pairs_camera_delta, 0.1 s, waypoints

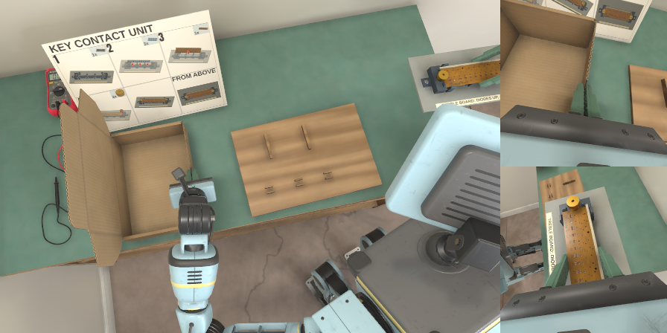R 572 -234 884, -65 28 71, -17 -96 22, 53. L -162 21 997, -17 -48 86, 98 -18 9, 3. Base. Camera 1049, 1 -24 -97

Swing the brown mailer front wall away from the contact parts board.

R: position x=+0 y=+0 z=-8 rotation rx=+0.3 ry=-0.5 rz=+0.2 grip=-10 | L: position x=-1 y=+3 z=+4 rotation rx=+0.4 ry=-0.1 rz=+0.5 grip=-3 | base forward=+0 left=+1 turn_left=+0.0
